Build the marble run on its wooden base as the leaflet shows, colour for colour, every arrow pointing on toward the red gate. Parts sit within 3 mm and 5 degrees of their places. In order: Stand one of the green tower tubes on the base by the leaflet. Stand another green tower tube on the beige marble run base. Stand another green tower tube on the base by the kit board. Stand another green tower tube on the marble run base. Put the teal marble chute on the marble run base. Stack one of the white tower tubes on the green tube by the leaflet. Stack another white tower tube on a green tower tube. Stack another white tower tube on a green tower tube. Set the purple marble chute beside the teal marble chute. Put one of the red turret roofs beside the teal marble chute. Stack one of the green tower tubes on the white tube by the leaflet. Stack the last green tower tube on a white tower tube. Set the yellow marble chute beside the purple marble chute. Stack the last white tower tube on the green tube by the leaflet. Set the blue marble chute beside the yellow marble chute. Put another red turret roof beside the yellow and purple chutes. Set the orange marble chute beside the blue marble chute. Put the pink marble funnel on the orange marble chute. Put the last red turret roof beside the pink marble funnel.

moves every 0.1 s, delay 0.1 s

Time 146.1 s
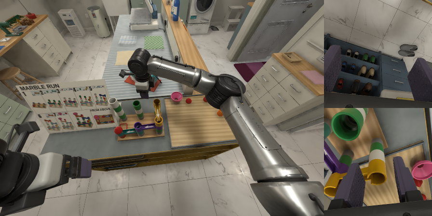C558 R487609339499600500508500600042e564576313 L442580246500600500595500531095e369549213 E482557

R559514515500497499500e552504497
R559514515500497499500
R560515515499497500500
R559513515499497500500
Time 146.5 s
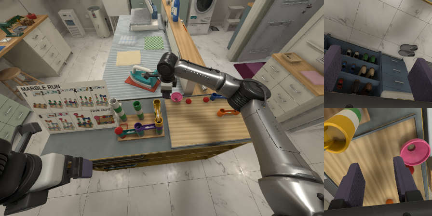C558 R513616345500600500504500600042e587580310 L442581246500600500595500531095e369549213 E482557

R559514515500497500500
R559514515500497500500
R559514515500497499500e539500484
R559513515500497499500e535499484
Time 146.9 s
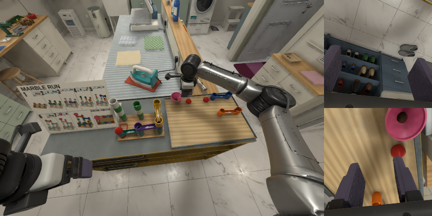C558 R539622352500600500499500600042e605581304 L442581246500600500595500531095e369549213 E482557

R559513515500497500500e533500483
R559514515500498500500e530499483
R560514515500498500500
R559513515500497500500
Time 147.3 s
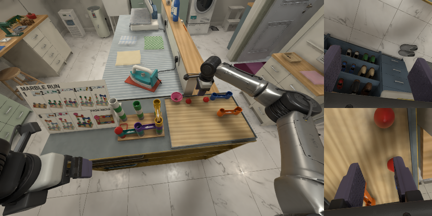C558 R565628359500600500495500600042e618581297 L442581246500600500595500532095e369549213 E482557

R558513515500497500500
R558514515501498499500
R559514515501498499500
R559514515500498500500
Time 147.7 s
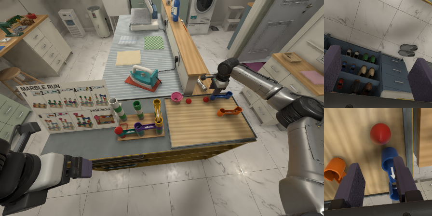C558 R591634366500600500491500600042e625582292 L442581246500600500595500532095e369549213 E482557

R558513515500498500500
R551512513e500499500
R542510511501499500500
R529506509
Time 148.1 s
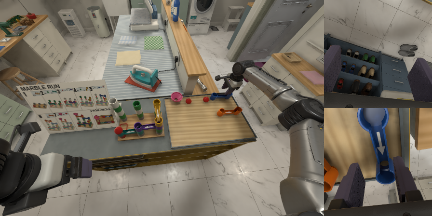C558 R614639371499600500488500599042e626583291 L442581246500600500595500531095e369549213 E482557

R517504505
R507502502
hold
hold
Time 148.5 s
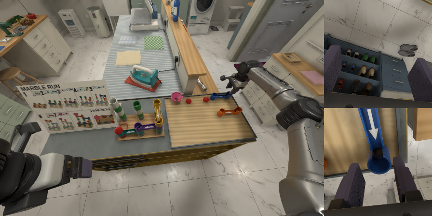C558 R619641373500600500488499599042e625583292 L442581246500600500595500531095e369549213 E482557

hold
R493503500
R486506499
R480510498
R478513498500499500500
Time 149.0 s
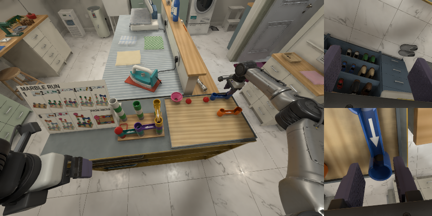C558 R613643372500600501488499599042e624584292 L442581246500600500595500532095e369549213 E482557

R483517498
R489520499
R495523499
R499525500500500500474
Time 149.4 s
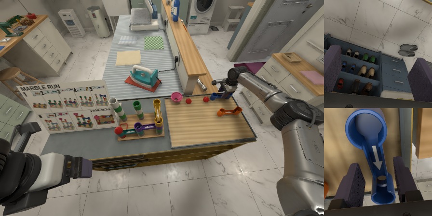C558 R608652372500600500487500599042e622588293 L442581246500600500595500531095e369549213 E482557

R500520500
R500513500
hold
R501501500
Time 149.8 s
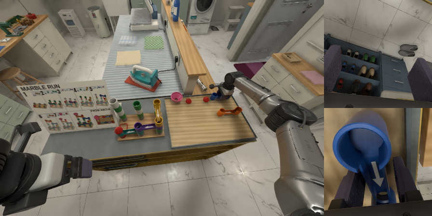C558 R608658372500600500487500599032e620591293 L442581246500600500595500531095e369549213 E482557

R500500500500500500467
hold
hold
hold
R499492500
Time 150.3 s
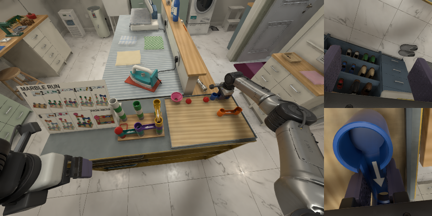C558 R608658372500600500487500599023e620591293 L442581246500600500595500531095e369549213 E482557

R497482499
R490470498
R479463496e508482498
R465467492
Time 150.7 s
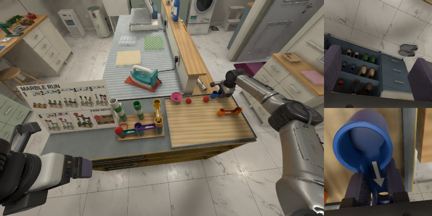C558 R605648371500600501487499599023e623586292 L442581246500600500595500531095e369549213 E482557

R456475490499500500500
R451482489
R449484489
R449485489
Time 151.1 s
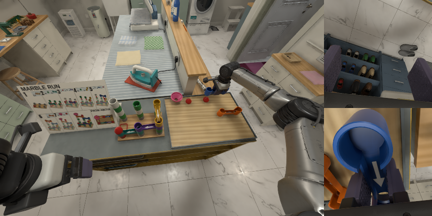C558 R586638366500600500487500599023e622584294 L442581246500600500595500531095e369549213 E482557

R449485489e486497510
R448485489e483496512
R449485489e481498512
R449486489e478498513
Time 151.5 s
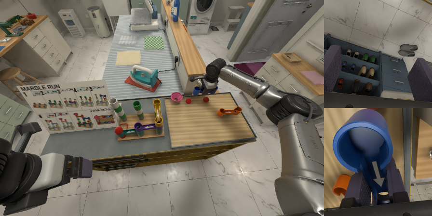C558 R563631361500600500487500599023e614583299 L442581246500600500595500531095e369549213 E482557

R449486489500501500500e475498514
R450486488e474496514
R450485488
R450485489
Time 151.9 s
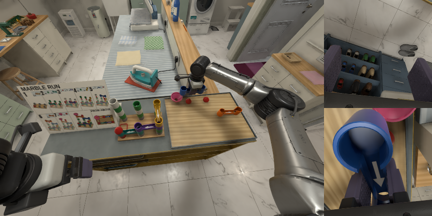C558 R541625356500600500488500599023e603581305 L442581246500600500595500532095e369549213 E482557

R449485489
R449485489
R449485489
R450485489
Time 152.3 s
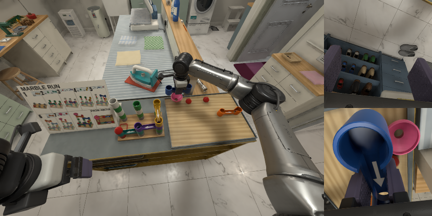C558 R519619351500600500488500599023e587580310 L442581246500600500595500531095e369549213 E482557

R450486489e459491508
R454487490
R461488491
R473492493
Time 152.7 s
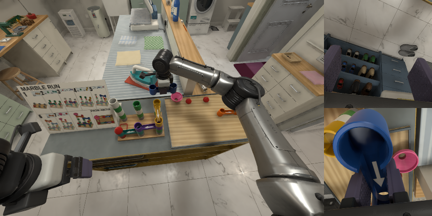C558 R498612346500600500488500599023e570577313 L442581246500600500595500531095e369549213 E482557

R483495496
R493498499
R498499500
hold
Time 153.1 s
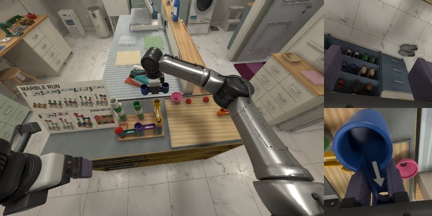C558 R492611345500600500488500599023e566576313 L442581246500600500595500531095e369549213 E482557

hold
R496501495
R490502488
R483503480
R479504474
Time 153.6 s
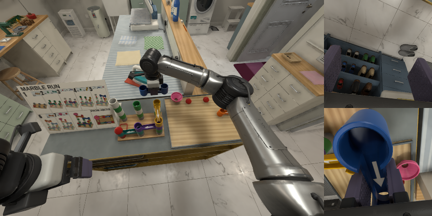C558 R489611341500600500488500599023e564577313 L442581246500600500595500531095e369549213 E482557

R480505475
R484505480
R490507488
R496509495
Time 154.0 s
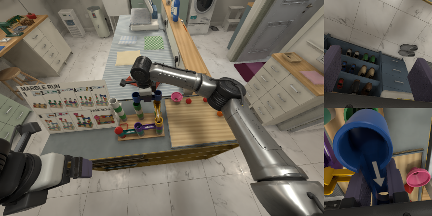C558 R481613331500600500488500599023e559579312 L442581246500600500595500532095e369549213 E482557

R499509499
R500508500
R500508500
R500508500e501500500
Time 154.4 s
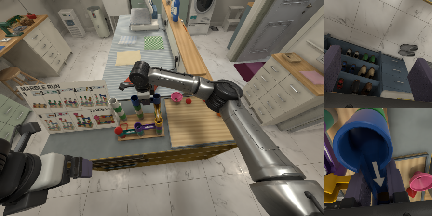C558 R481617331500600500488500599023e559581312 L442581246500600500595500531095e369549213 E482557

hold
hold
hold
R500500500
hold
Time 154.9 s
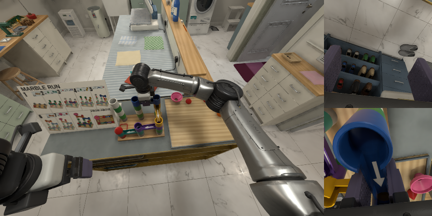C558 R480618331500600500488500599023e560581312 L442581246500600500595500532095e369549213 E482557

hold
hold
R500500500500500500519
hold
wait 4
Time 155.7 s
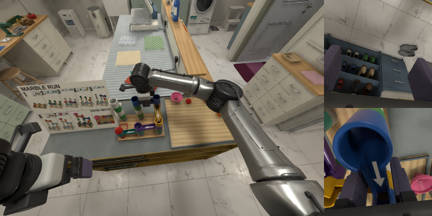C558 R480618331500600500488500599042e560581312 L442581246500600500595500532095e369549213 E482557

hold
hold
R501493500
R502485500
R506474502
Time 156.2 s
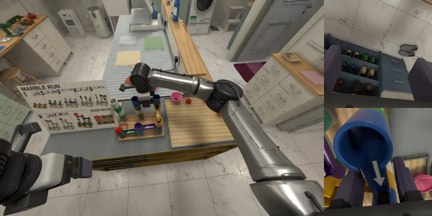C558 R481616331500600500488500599042e560579312 L442581246500600500595500531095e369549213 E482557

R511467504500501500514
R518470506501504501500
R525478507501506502500
R534489510501508502500
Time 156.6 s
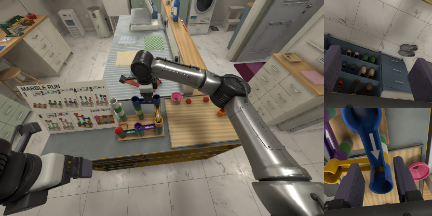C558 R487604333499600501492499600042e567574313 L442581246500600500595500531095e369549213 E482557

R541499512502509503500
R545508514502511504500e546504495
R547514514502513504500
R547517514502514504500
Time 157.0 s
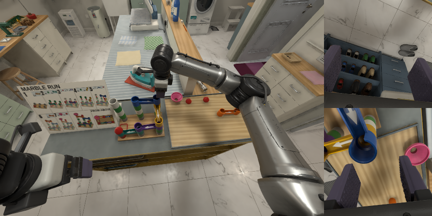C558 R505605338494600504507496600056e586576311 L442581246500600500595500531095e369549213 E482557

R547518514502514505500
R547518514502514505500
R547518514502514505500
R546519514502514506500
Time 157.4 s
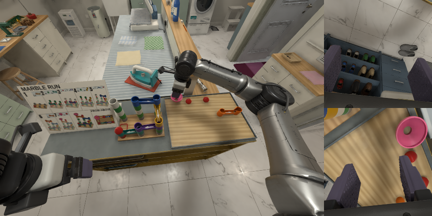C558 R525612344488599509529494596056e605581304 L442581246500600500595500531095e369549213 E482557

R546519514501514506500
R545520514501513506500
R544522514501513506500
R538528511501512505500e525505481
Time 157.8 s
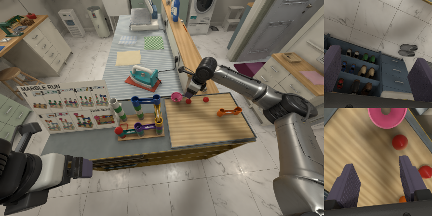C558 R545621351481597514548496587056e621585295 L442581246500600500595500531095e369549213 E482557

R530535509500511504500e519506484
R520538506500508504500
R511536504500506503500
R505527502501504502500
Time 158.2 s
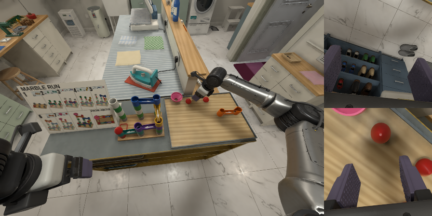C558 R557636354477596517561500579056e626589289 L442581246500600500595500532095e369549213 E482557

R502517500
R501507500
R500502500
hold
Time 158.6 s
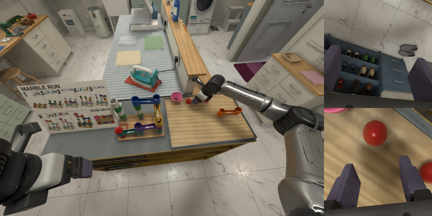C558 R558642355477595519563500578056e626590289 L442581246500600500595500531095e369549213 E482557

hold
hold
R494501505
R488504511
R481506516
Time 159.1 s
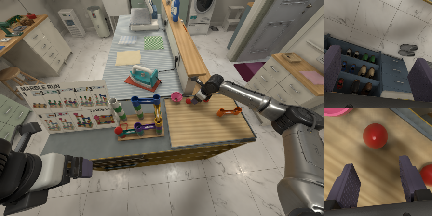C558 R555643357477595519563500578056e623591291 L443581246500600500595500531095e369549213 E482557

R478508517
R482512514
R489517508
R496524503
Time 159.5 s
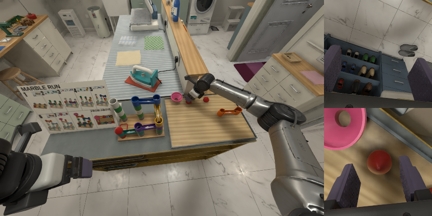C558 R548649363477595519563500578056e615595295 L442581246500600500595500531095e369549213 E482557

R499527501500500500478
R500521500
R500513500
R500506500
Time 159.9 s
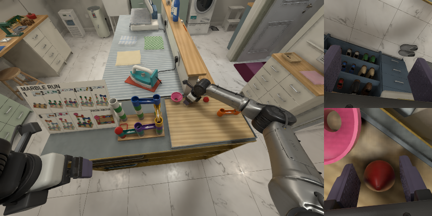C558 R547658363477595519563500578049e613599295 L442581246500600500595500531095e369549213 E482557

R500502500
hold
R500500500500500500490
R500500500500500500490
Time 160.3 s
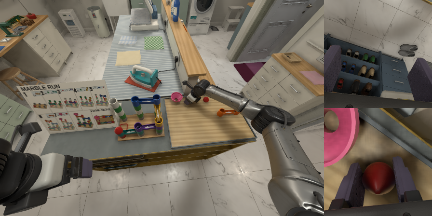C558 R547658363477595519563500578040e613599295 L442581246500600500595500531095e369549213 E482557

R500500500500500500490
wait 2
R499492498
R497481496e504489502
R490468490500498500500
R483459482500495500500
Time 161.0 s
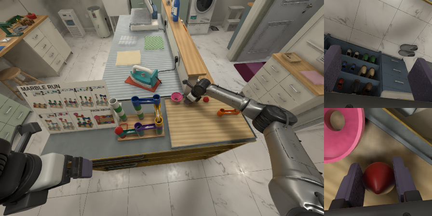C558 R546653362477595519562500578040e614596296 L442581246500600500595500532095e369549213 E482557

R477457475500492500500
R474459471499490500500
R472461469499489500500
R470462468500488500500
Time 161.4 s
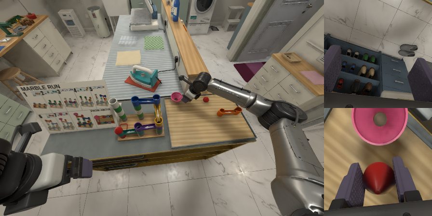C558 R536634350475595516552500585040e615590297 L442581246500600500595500531095e369549213 E482557

R469464467500488500500
R469464467499487500500e489486510
R470464467499486500500
R470463467499486500500
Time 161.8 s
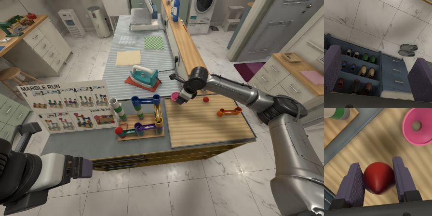C558 R523618336472595511535500594040e610585301 L442581246500600500595500532095e369549213 E482557

R469463466500486500500
R470464467500487500500
R470464467499487500500
R471465468499487500500
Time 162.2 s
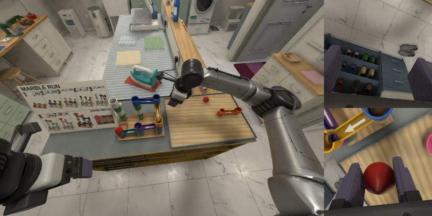C558 R510602321471596505516500599040e600579307 L442581246500600500595500532095e369549213 E482557

R471472469500489500500
R473483470500490500500
R479505476500491500500
R486526484500492500500
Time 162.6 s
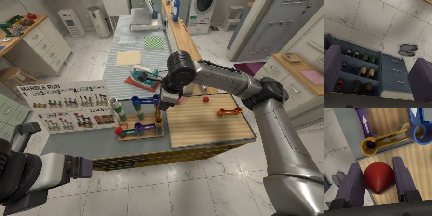C558 R498592308471596500499500600040e589576310 L442581246500600500595500531095e369549213 E482557

R493539492499493500500e498521498
R498542497500494500500e505521496
R500533500e506517496
R500520500500499501500e504511497
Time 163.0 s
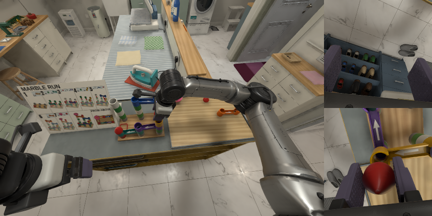C558 R496609305471596497489500599040e589585309 L442581246500600500595500531095e369549213 E482557

R500509500
hold
hold
hold
